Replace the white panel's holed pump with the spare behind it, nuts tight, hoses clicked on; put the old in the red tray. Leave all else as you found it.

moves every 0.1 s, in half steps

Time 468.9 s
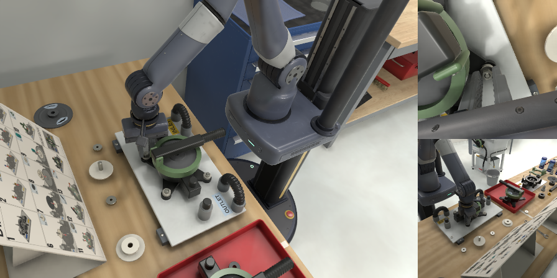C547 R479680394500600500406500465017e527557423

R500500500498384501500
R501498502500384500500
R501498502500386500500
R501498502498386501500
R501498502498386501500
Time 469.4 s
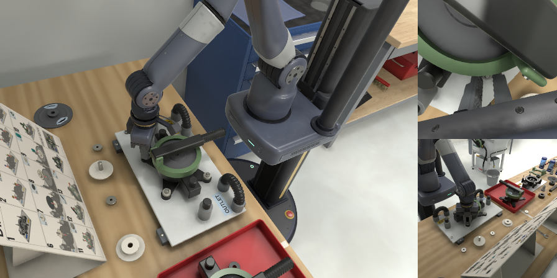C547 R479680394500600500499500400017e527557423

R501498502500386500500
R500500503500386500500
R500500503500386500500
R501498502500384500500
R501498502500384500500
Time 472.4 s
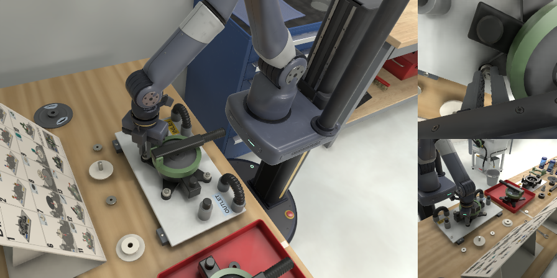C547 R479680394500600500590500457012e527557423

R500500503500614500500
R500500503502616499500
R500500503502614499500
R500500503500616500500
R500500503500616500500
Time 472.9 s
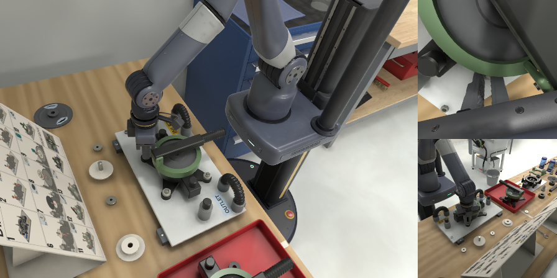C547 R479680394500600500504500400012e527557423

R500500503500616500500
R500500503500616500500
R500500503500614500500
R500498503500614500500
R500498503502616499500
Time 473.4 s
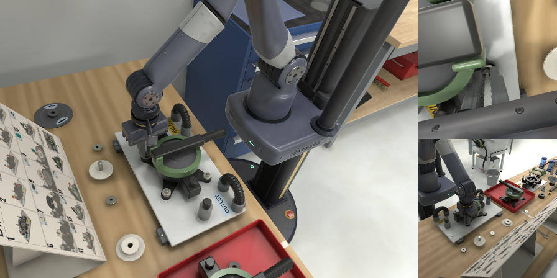C547 R479680394500600500413500452012e527557423

R500498503502614499500
R500500503500614500500
R500500503500608500510
R500498503500568500505
hold
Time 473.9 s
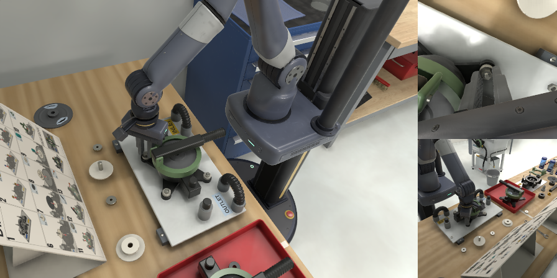C547 R479680394500600499405500533017e527557423

hold
R501500502500492500500
R501500502500452500500
R501500502500408500500
R501498502501388502500
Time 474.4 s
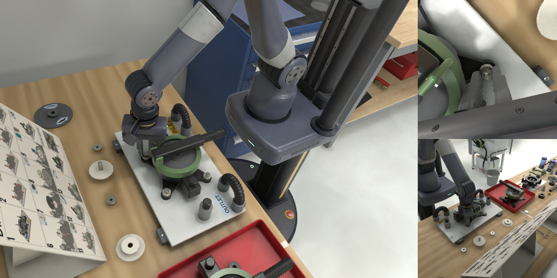C547 R479680394500600500401500487017e527557423

R500498500498384501500
R500498500498384501500
R501500502500384500500
R501498502500386500500
R501498502500386500500
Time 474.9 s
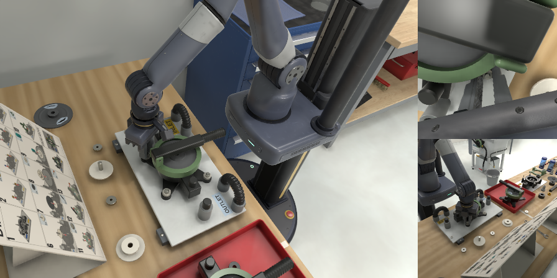C547 R479680394500600500467500406017e527557423

R501498502500386500500
R501500502500386500500
R501500502498386501500
R501498502498386501500
R501498502500384500500
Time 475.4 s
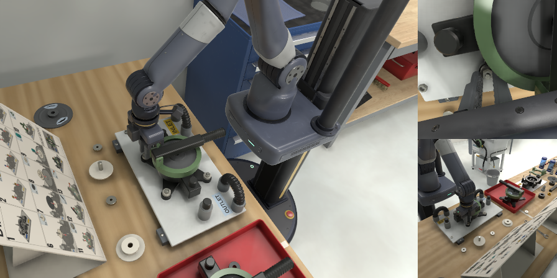C547 R479680394500600500567500426017e527557423

R501500502500384500500
R501500502500384500500
R501498502500386500500
R500498500500384500500
R500498500498384501500
